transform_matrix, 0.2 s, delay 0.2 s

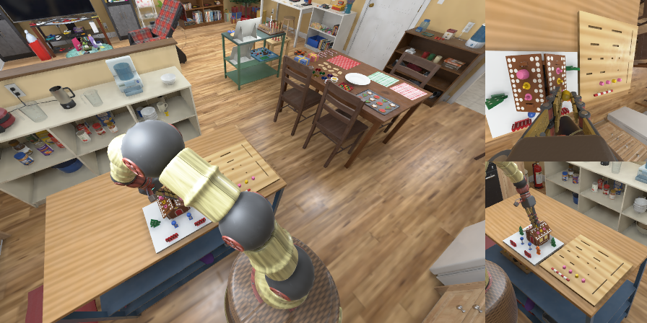R 593 153 1042, -3 -43 -90, -6 -90 43, 19. Base. Camera 41 151 1849, 50 -37 -78, -58 -81 1
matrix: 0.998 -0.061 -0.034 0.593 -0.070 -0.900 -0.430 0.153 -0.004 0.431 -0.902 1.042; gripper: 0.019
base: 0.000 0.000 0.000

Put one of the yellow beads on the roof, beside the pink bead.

matrix: 0.998 -0.052 -0.035 0.616 -0.063 -0.833 -0.549 0.238 -0.001 0.550 -0.835 1.038; gripper: 0.000
